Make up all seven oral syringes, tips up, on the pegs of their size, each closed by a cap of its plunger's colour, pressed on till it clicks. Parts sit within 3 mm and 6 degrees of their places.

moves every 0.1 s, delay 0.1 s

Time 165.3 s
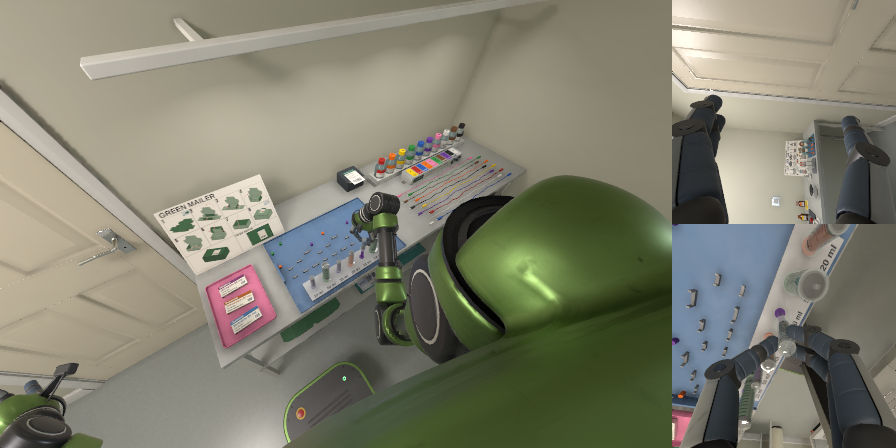C551 R529687379510599496589490456006t500487644i512510646m488511645e541656292 L341627257408500538500600500126t500575645i512426647m488426647e459657209 E467552

R501538498t500525486i500479489m500479489
R501534498t500524487
R501528498m500478489
R501519498
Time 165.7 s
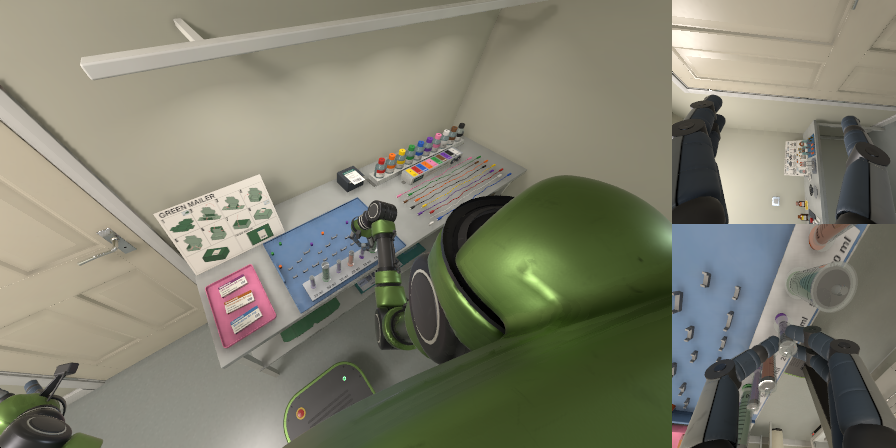C551 R529697379510599496589490456005t500489643i512510645m488512645e540657289 L341627257408500538500600500126t500575645i512426647m488426647e458657209 E467552

hold
hold
hold
hold
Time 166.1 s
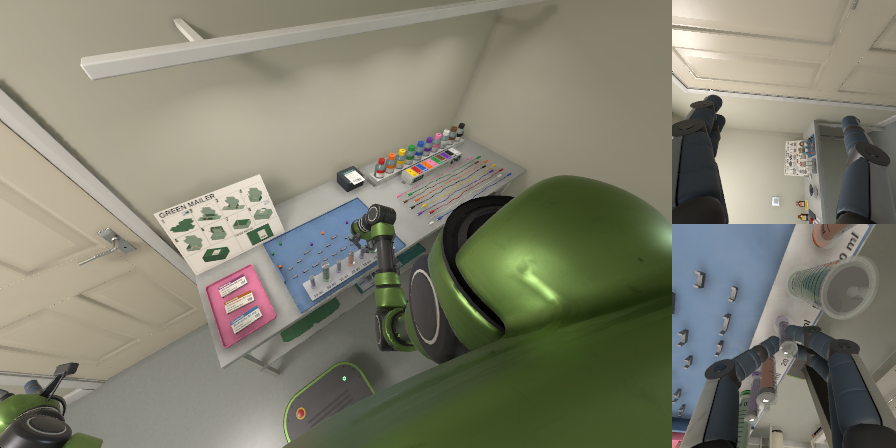C551 R529700379510599496589490456005t500489643i512510645m488512645e541657289 L341627257408500538500600500126t500575645i512426647m488426647e458657209 E467552

R501504499t500512495i500489495m500488495
R501500499t500499500i500499500m500499500
Rt500498500i500501500m500501500
R501500499t500498500i500502500m500502500
R500498498t500497500i500503500m500503500
R500494498500499500500t500493500i500509500m500507500
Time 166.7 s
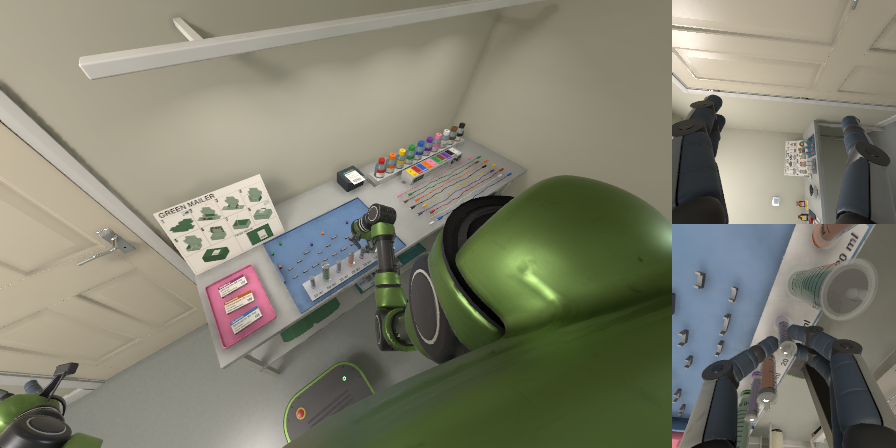C551 R529700379510599496589489456011t500486643i512513646m488515645e541657288 L341627257408500538500600500126t500575645i512426647m488426647e458657208 E467552

R500485498500498501500t500490502i500511501m500508501
R498475499t500493502i500508501
R486469503500498501500m500503501
R470469508
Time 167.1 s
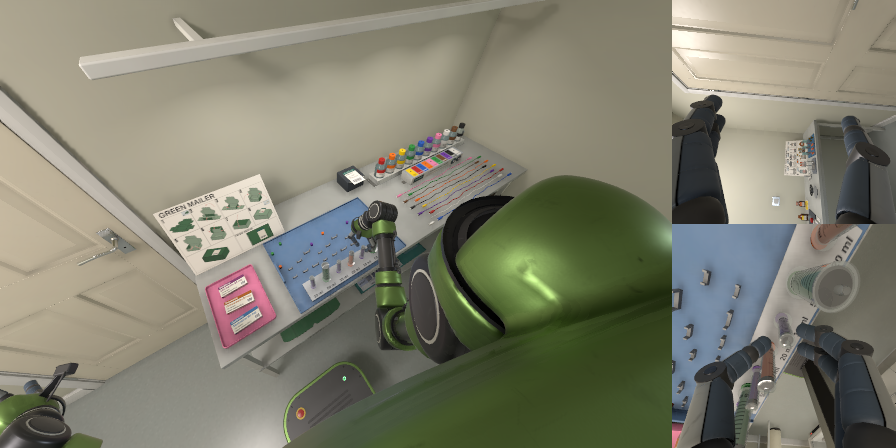C551 R528695379509600496590490458028t500477645i512522646m488522646e541657289 L341627257408500538500600500126t500575645i512426647m488426647e458657208 E467552

R454475513500498501500
R443483516
R437491517501498501500
R434496517
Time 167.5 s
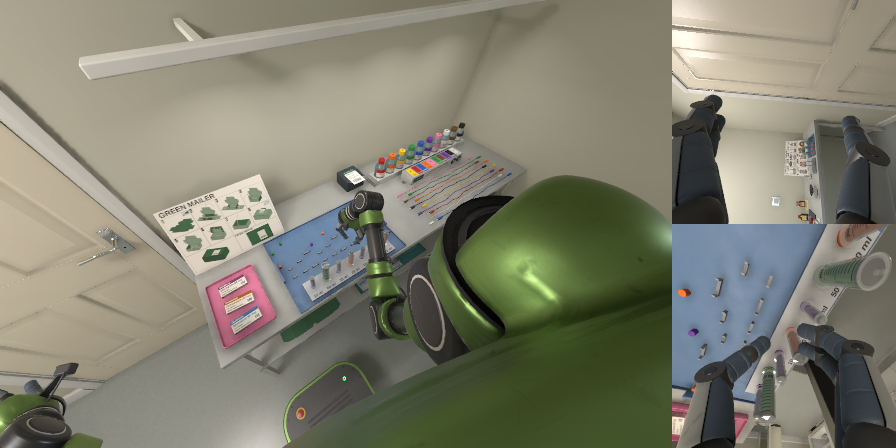C551 R514687383509600496591491459029t500476645i512523647m488523647e538655295 L341627257408500538500600500126t500575645i512426647m488426647e458657208 E467552

R434500517501498501500
R435504517
R437512517500498501500
R440521516
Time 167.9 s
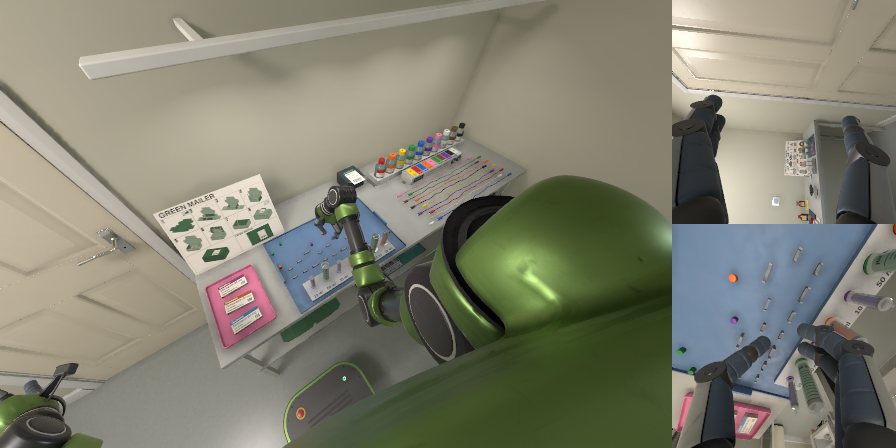C551 R492688389508600497592491461029t500476645i512523647m488523647e531652304 L341627257408500538500600500126t500575645i512426647m488426647e459657208 E467552

R448533514501498502500
R458543511
R472548507501498502500
R484546503
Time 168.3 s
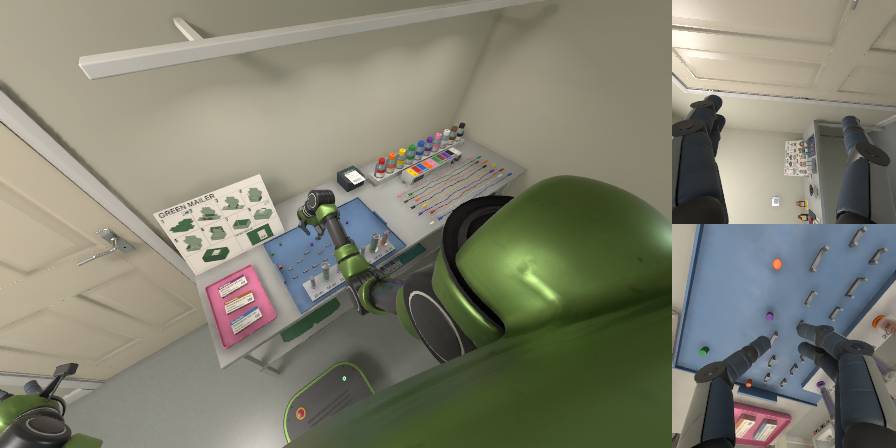C551 R475699394508600497592492463029t500476645i512523647m488523647e524648310 L341627257408500538500600500126t500575645i512426647m488426647e459657208 E467552

R494535501501499501500
R499523499
R500512499
hold
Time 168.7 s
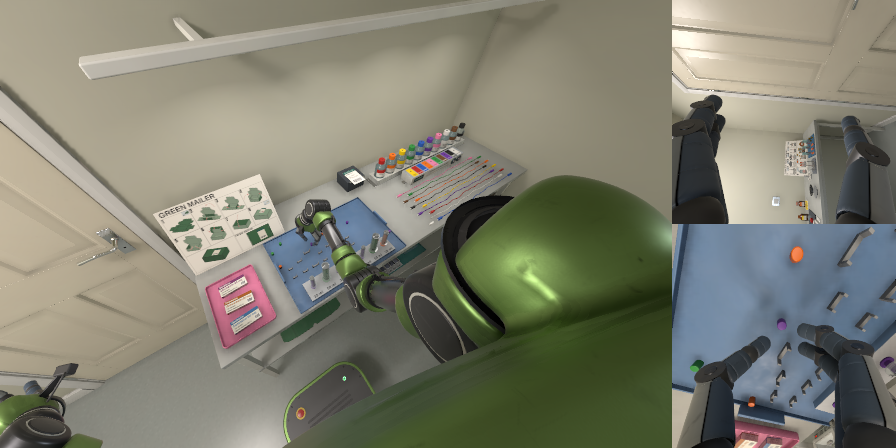C551 R472710395507600497593493464029t500476645i512523647m488523647e522647312 L341627257408500538500600500126t500575645i512426647m488426647e459657208 E467552

hold
hold
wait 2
R502500500
hold
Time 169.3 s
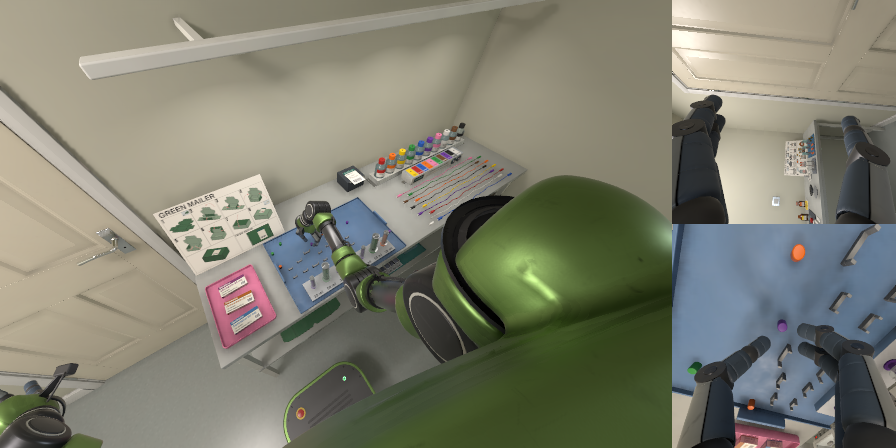C551 R472711394507600497593493464029t500476645i512523647m488523647e522647312 L341627257408500538500600500126t500575645i512426647m488426647e459657208 E467552

hold
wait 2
R501501500t500503499i500497499m500497499
R501503500t500516494i500487496m500488496
R501508501t500504499i500497499m500497499
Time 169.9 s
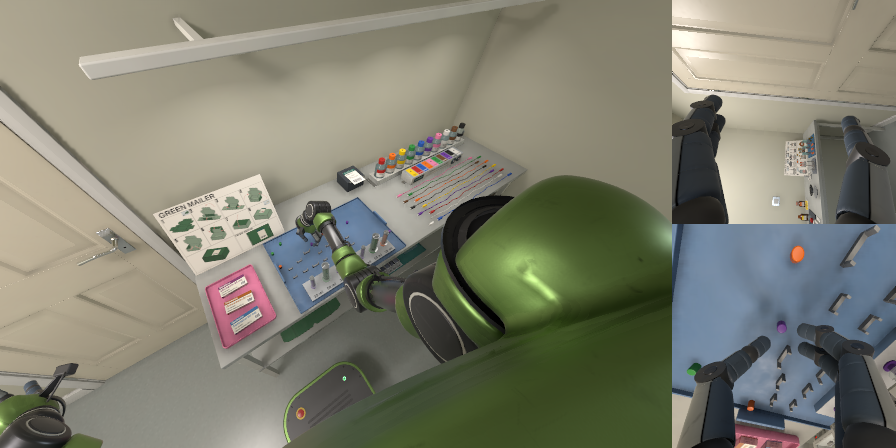C551 R472711395507600497593493464028t500477645i512522647m488522646e522647312 L341627257408500538500600500126t500575645i512426647m488426647e459657208 E467552

R500511500t500516494i500487496m500487496
R500513500t500494503i500503502m500503502
R500512499t500506499i500495499m500495499
R501510499t500491504i500506503m500506503
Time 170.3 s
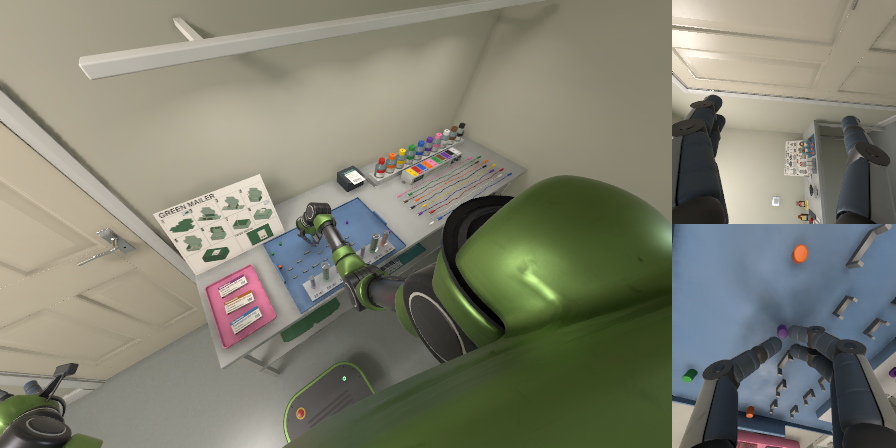C551 R472715395507600497593493464006t500489641i512512644m488513644e522647313 L341627257408500538500600500126t500575645i512426647m488426647e459657208 E467552

R501506499i500505502
hold
hold
R500500500
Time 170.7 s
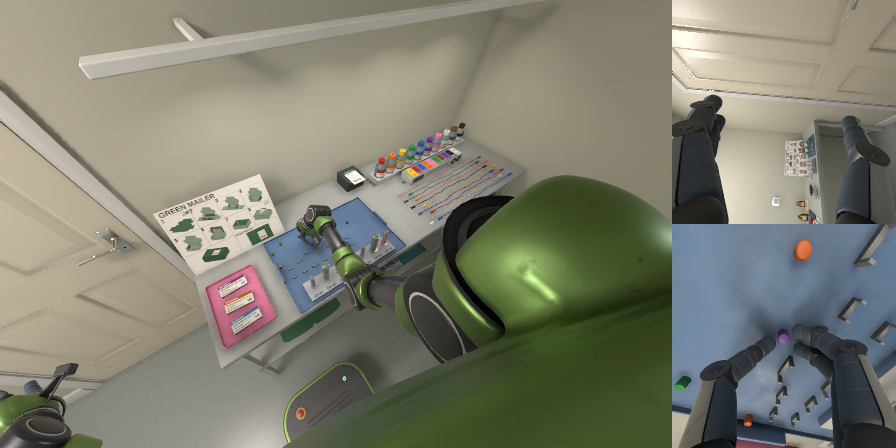C551 R472718395507600497593493464019t500481645i512518647m488518646e522647313 L341627257408500538500600500126t500575645i512426647m488426647e459657208 E467552

hold
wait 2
Rt500504500i500495500m500495500
hold
Rt500504500i500495500m500495500
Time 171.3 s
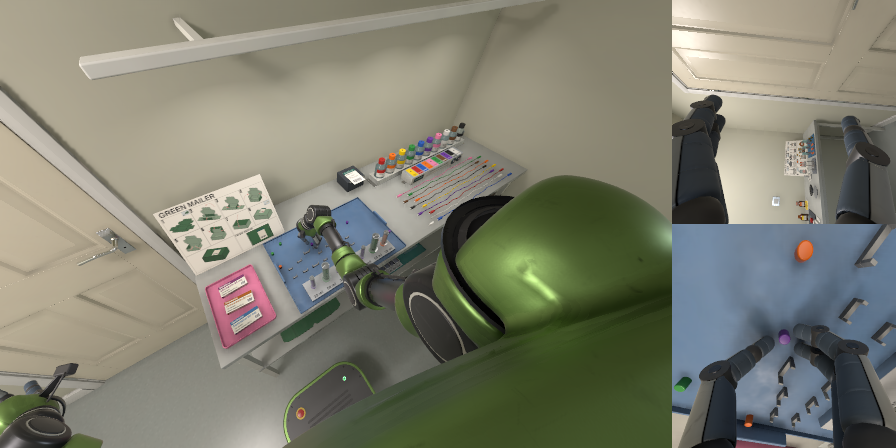C551 R472718395507600498593493464019t500481645i512518647m488518647e522647313 L341627257408500538500600500126t500575645i512426647m488426647e459657208 E467552

Rt500504500i500494500m500495500
Rt500504500
Rt500502499i500498499m500498499
Rt500505498i500496498m500496498
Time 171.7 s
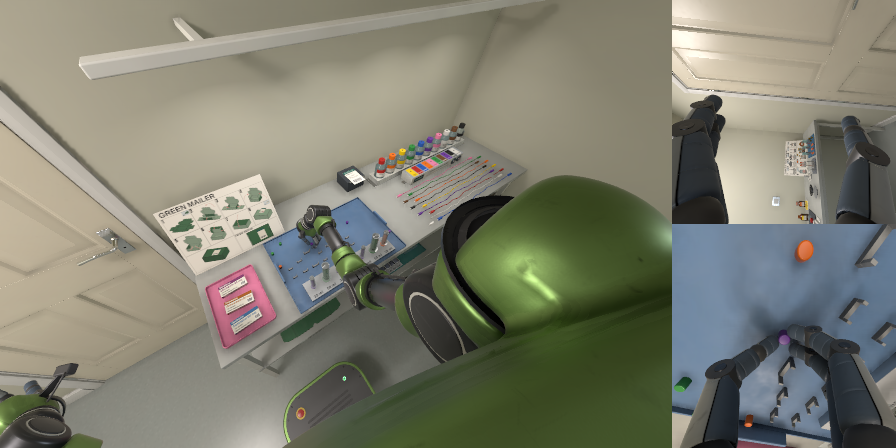C551 R472718395507600497593493464008t500486645i512512647m488511647e522647313 L341627257408500538500600500126t500575645i512426647m488426647e459657208 E467552

Rt500505498i500495498m500496498
R501496499t500502500i500497499m500499500
R501492499t500501500
R501482498i500496499m500500501
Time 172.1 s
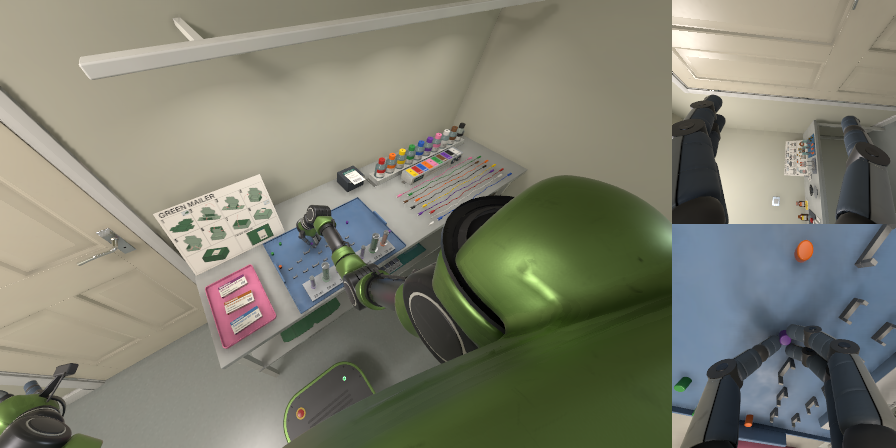C551 R472718395507600497593493464004t500488645i512511647m488508645e522647313 L341627257408500538500600500126t500575645i512426647m488426647e459657208 E467552

R501471497t500503499m500499500
R501458493
R502447487
R503443477t500503499i500495499m500499500
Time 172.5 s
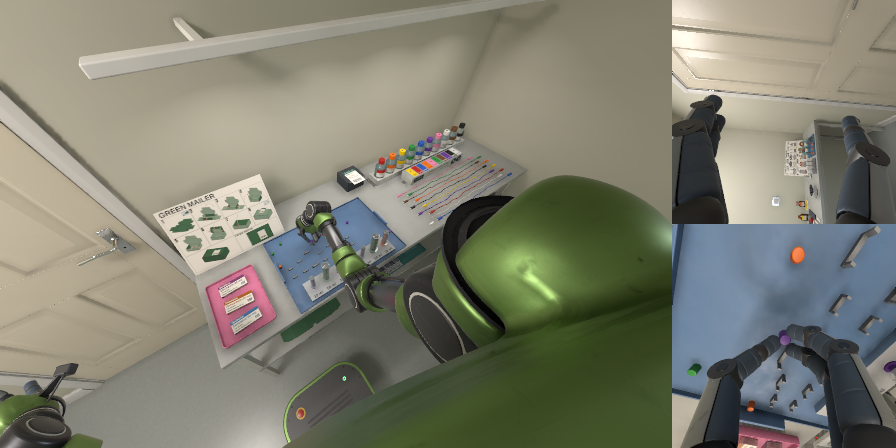C551 R472710395506600498593493464004t500488645i512511647m488508646e522648311 L341627257408500538500600500126t500575645i512426647m488426647e459657208 E467552

R504445465t500504498i500494498m500498499
R506455453500500500500t500505498
R507466444t500506498i500493497m500497499
R507478437i500492497
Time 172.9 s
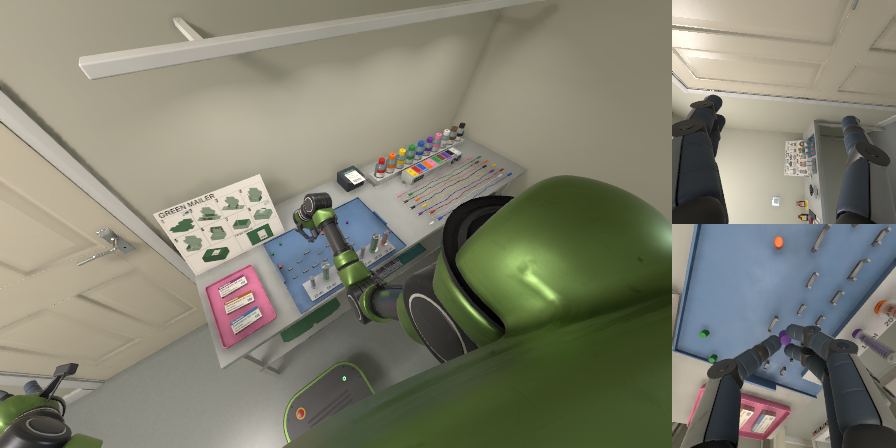C551 R473692385506600498593494464003t500489644i512511647m488507645e525651304 L341627257408500538500600500126t500575645i512426647m488426647e459657208 E467552

R507489433t500506498m500498499
R508495432i500491497
R508499432m500499500
R508500436i500491496m500499500
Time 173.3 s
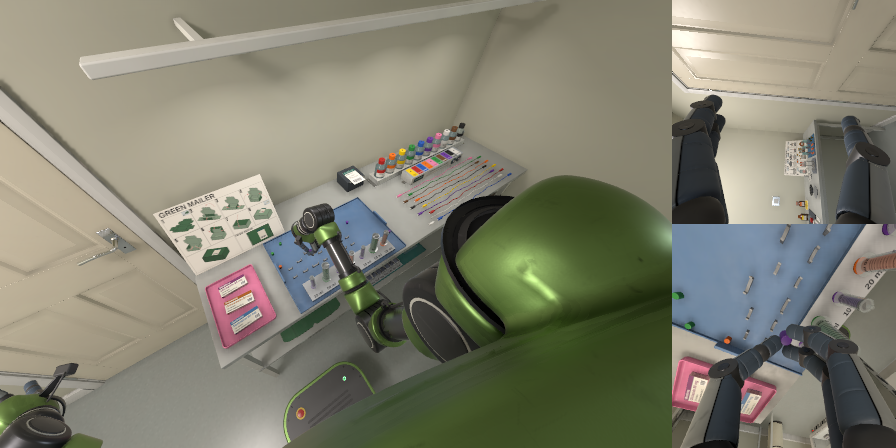C551 R475686364506600499593494464001t500490644i512511647m488504644e531656289 L341627257408500538500600500126t500575645i512426647m488426647e459657208 E467552

R507501443
R505502458
R503504475
R501505489t500504499i500492497m500501500
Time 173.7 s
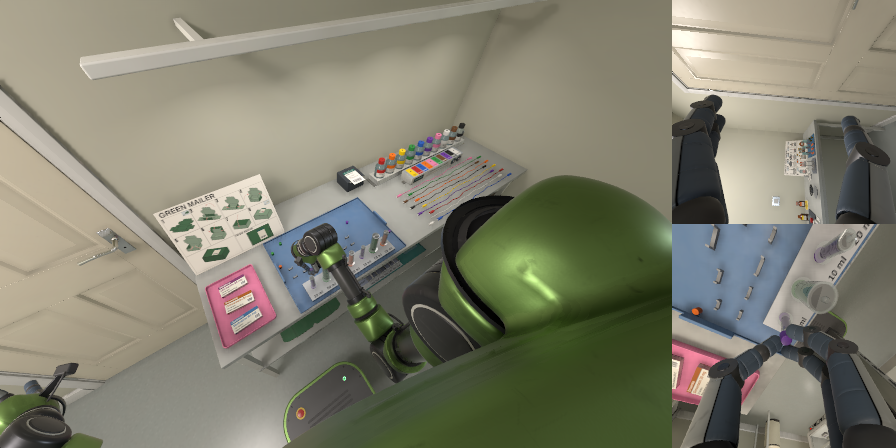C551 R477687345506600498593494464000t500490644i512511647m488504644e540658275 L341627257408500538500600500126t500575645i512426647m488426647e459657209 E467552

R501504496
hold
R501501499
Rt500504499i500493498m500501501
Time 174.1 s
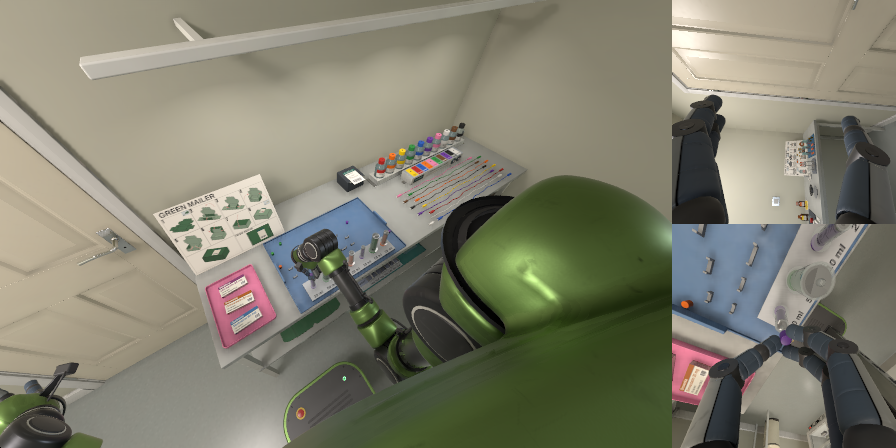C551 R478688342506600498593493464001t500489645i512511647m488504644e541658273 L341627257408500538500600500126t500575645i512426647m488426647e459657208 E467552

Rt500503499i500494498
hold
Rt500502499i500495498m500501501
Rt500501499m500502500
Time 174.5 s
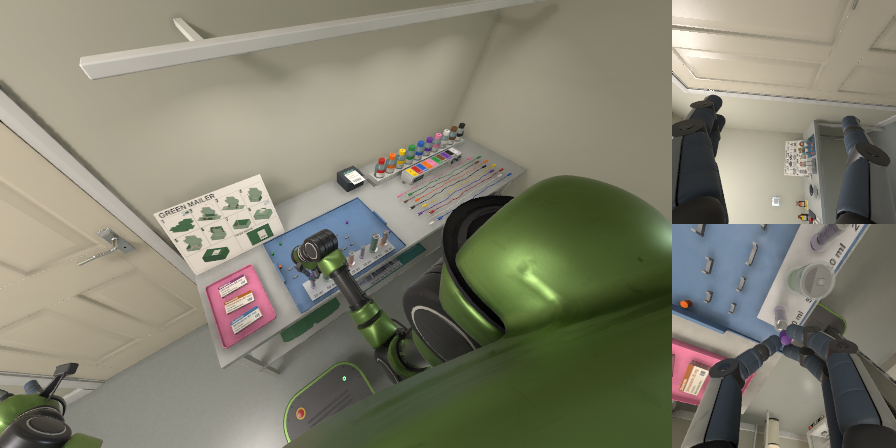C551 R478688342506600498593493464002t500489645i512511647m488505645e541658273 L341627257408500538500600500126t500575645i512426647m488426647e459657208 E467552

Rt500501500i500496499m500502501
R501500499t500501500
Rt500503499i500495498m500500501
Rm500499500
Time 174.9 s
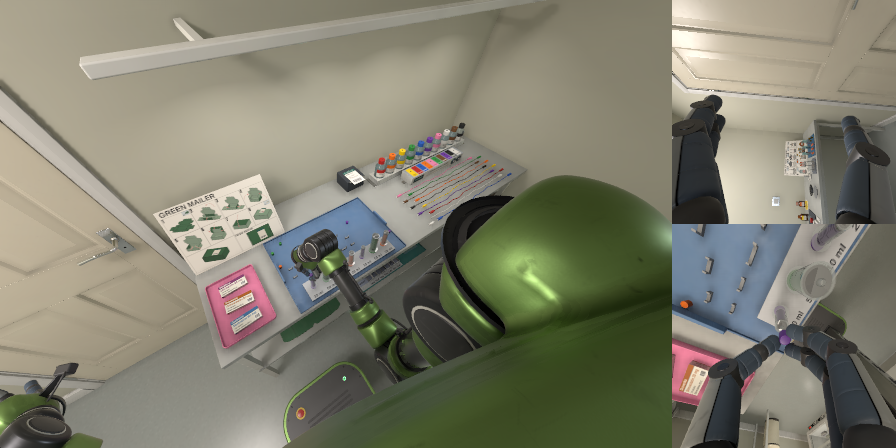C551 R478688342506600498593493464004t500488646i512511647m488507646e541658273 L341627257408500538500600500126t500575645i512426647m488426647e459657208 E467552

Rt500502499i500496498m500500499
Ri500497499m500501500
R500500500501500498500t500501500
R499501500502500496500t500502499
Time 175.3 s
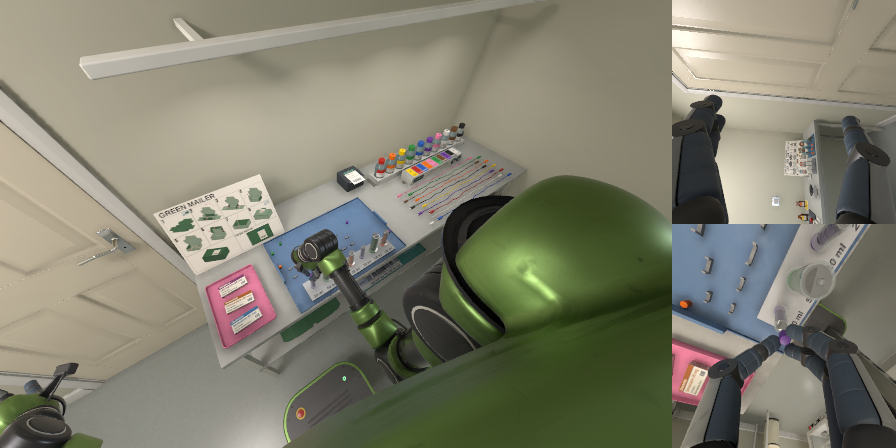C551 R478688342506600498593493464004t500488645i512511647m488507646e541658273 L341627257408500538500600500126t500575645i512426647m488426647e459657208 E467552

R499501501503500494500t500503499i500496498m500499500
R499502500503500494500
R500503500
R500504499
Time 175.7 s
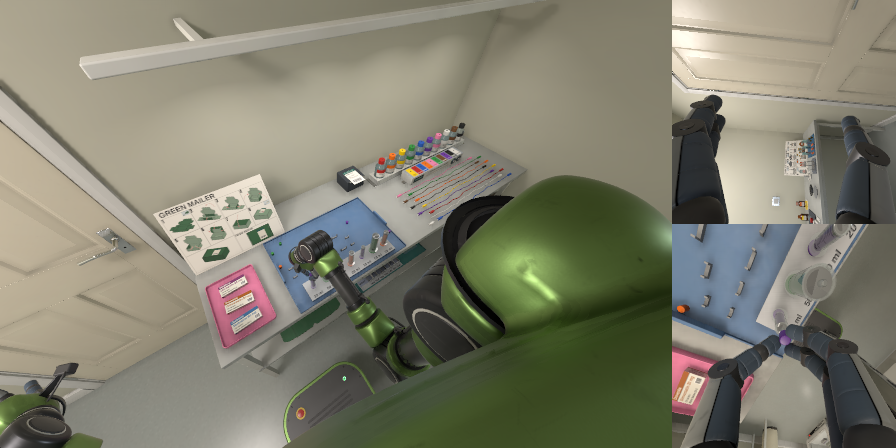C551 R477689343513599501592489464003t500488645i512511647m488507646e541658274 L341627257408500538500600500126t500575645i512426647m488426647e459657208 E467552

R500504500
R501505500
R501505499
R501506499
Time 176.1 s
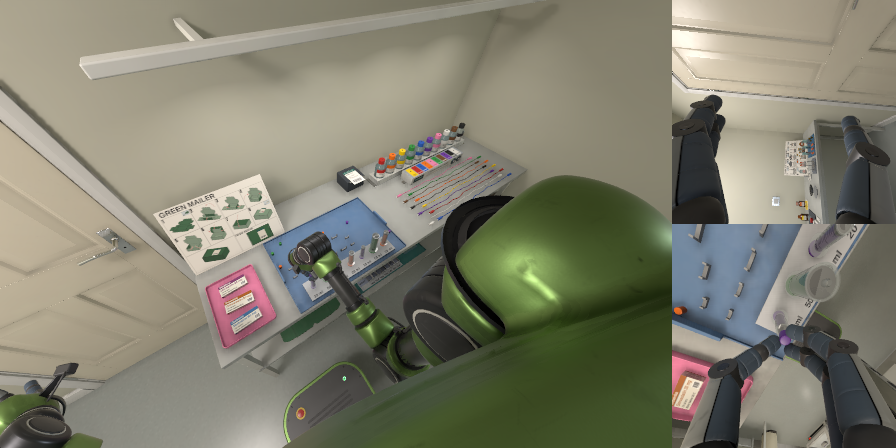C551 R477691343513599501592488464003t500488645i512511647m488507646e540658274 L341627257408500538500600500126t500575645i512426647m488426647e459657208 E467552

R501505499
hold
R501502499
Ri500496499m500501500
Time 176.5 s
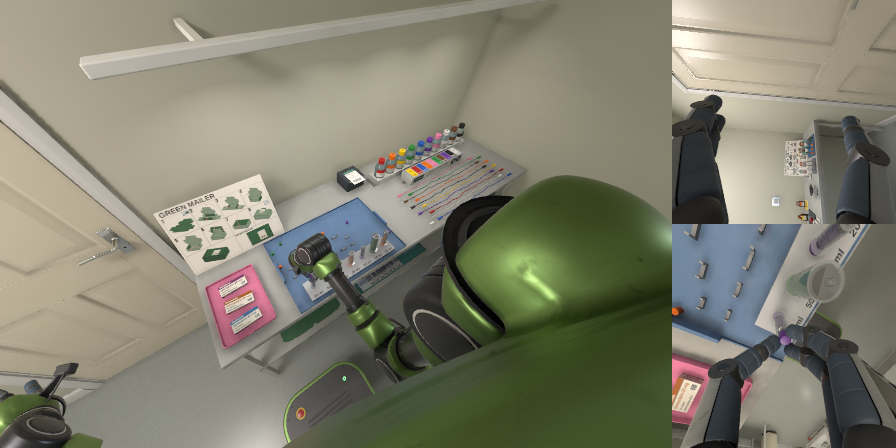C551 R477692343513599501592488464003t500488645i512511647m488507646e541658273 L341627257408500538500600500126t500575645i512426647m488426647e459657208 E467552

hold
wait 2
Rt500501500i500497499
Ri500499500
Rt500499500i500501500
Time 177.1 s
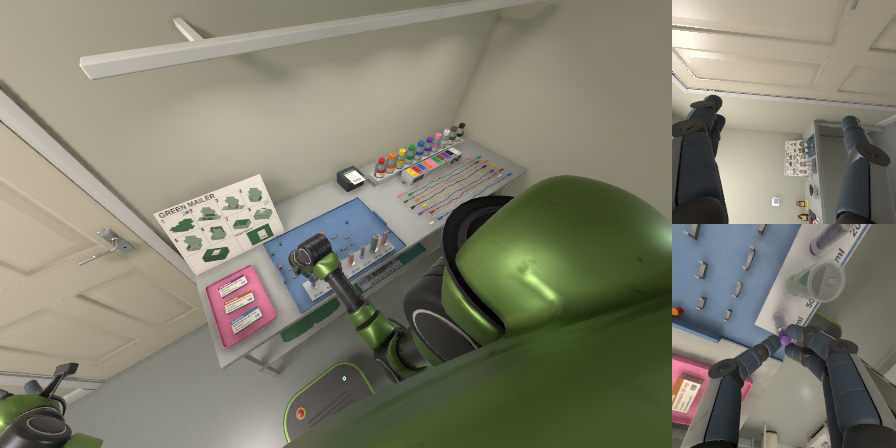C551 R477693343513599501592488464004t500488645i512511647m488508646e541658273 L341627257408500538500600500126t500575645i512426647m488426647e459657208 E467552

Rt500498500i500502500m500502500
Rt500496500i500503500m500504500
Rt500495500i500504500m500505500
Ri500504500m500507501
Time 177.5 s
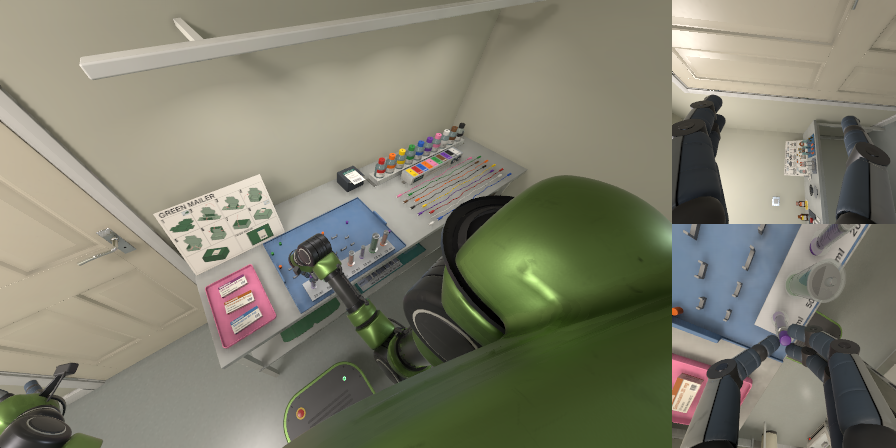C551 R477693343513599501592488464008t500486646i512513647m488509646e541658273 L341627257408500538500600500126t500575645i512426647m488426647e459657208 E467552

hold
Ri500501499
Rm500502500
R501498500
